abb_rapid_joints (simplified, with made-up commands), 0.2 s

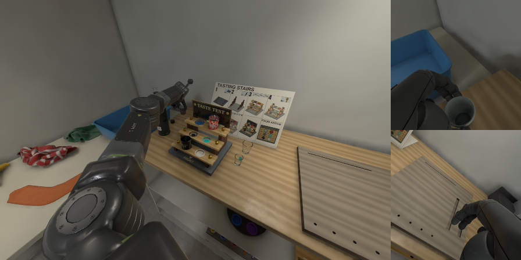R joints 122 82 -92 127 87 -73 33, 400 -299 234, 8 2 -100, 96 26 9, 61, tips 14 9 124, 24 85 126, 6 85 125, -10 40 66, -21 39 60. L joints 96 55 -105 32 66 -56 93, 581 734 102, 42 4 -91, 10 -99 0, 42, tips 15 -17 124, 24 -75 125, 7 -73 125, -10 -40 60, -21 -39 54. Torso joints 286. Base. Head 46 34. Camera 76 65 512, 55 59 -59, 72 -70 -3
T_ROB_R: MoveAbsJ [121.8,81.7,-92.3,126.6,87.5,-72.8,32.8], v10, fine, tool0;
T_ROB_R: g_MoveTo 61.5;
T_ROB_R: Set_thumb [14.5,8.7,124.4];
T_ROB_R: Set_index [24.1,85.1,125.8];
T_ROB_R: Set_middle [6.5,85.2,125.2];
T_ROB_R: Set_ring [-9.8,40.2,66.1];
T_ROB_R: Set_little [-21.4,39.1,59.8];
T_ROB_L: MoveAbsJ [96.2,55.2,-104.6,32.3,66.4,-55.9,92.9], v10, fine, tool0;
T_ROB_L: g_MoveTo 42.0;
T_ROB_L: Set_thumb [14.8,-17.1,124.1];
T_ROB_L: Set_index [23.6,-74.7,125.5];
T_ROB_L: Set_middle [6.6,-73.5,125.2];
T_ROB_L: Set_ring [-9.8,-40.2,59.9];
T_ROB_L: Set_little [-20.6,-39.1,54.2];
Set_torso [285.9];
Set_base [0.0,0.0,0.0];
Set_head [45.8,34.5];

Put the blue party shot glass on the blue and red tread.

T_ROB_R: g_MoveTo 61.7;
T_ROB_R: Set_thumb [14.5,8.2,124.4];
T_ROB_R: Set_index [24.1,85.2,125.8];
T_ROB_R: Set_middle [6.4,85.4,125.2];
T_ROB_R: Set_ring [-9.8,40.2,66.0];
T_ROB_R: Set_little [-21.1,39.2,59.3];
T_ROB_L: MoveAbsJ [101.9,54.6,-102.8,31.1,65.0,-61.0,88.4], v300, fine, tool0;
T_ROB_L: g_MoveTo 27.5;
T_ROB_L: Set_thumb [15.9,-31.4,122.0];
T_ROB_L: Set_index [23.0,-67.5,124.5];
T_ROB_L: Set_middle [5.6,-67.3,123.8];
T_ROB_L: Set_ring [-9.9,-40.4,58.3];
T_ROB_L: Set_little [-20.6,-39.1,53.1];
